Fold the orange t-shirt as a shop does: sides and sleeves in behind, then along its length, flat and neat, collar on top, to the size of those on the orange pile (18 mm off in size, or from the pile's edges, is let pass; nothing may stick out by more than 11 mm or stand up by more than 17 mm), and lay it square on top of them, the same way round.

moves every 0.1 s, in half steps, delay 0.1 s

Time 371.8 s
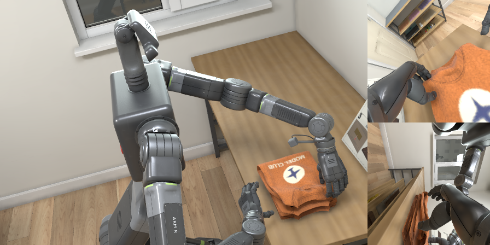C536 R515773495557556560448468579078t515500625i521593625m504593625r487594621l472595607e452724398 L571777506497599515484485598040t515479625i521425625m504424625r488429622l473427610e509709564

R481492495e476494498
R485494495e478498500
R488494498e480500501
R492496501
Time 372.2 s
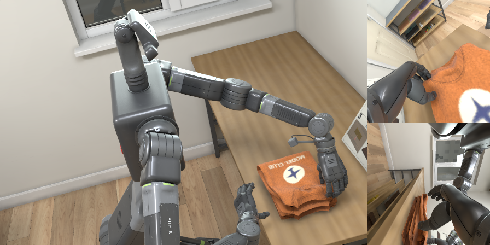C536 R512772494557556560448468579078t515500625i521593625m504593625r487594621l472595607e447723398 L571777506497599515484485598040t515479625i521425625m504424625r488429622l473427610e509709564

hold
hold
hold
R505494497499500504500
R509490493499502508500
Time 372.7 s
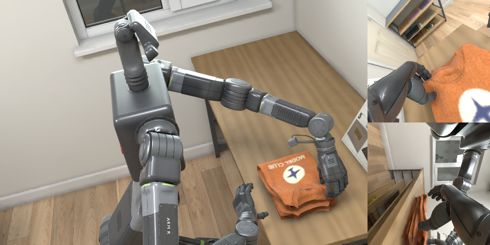C536 R511772494557556560448468579078t515500625i521593625m504593625r487594621l472595607e446723398 L571777506497599515484485598040t515479625i521425625m504424625r488429622l473427610e509709564

R513488492500502514500
R516486490499502516500
R520486487499502520500
R525484486498502522500
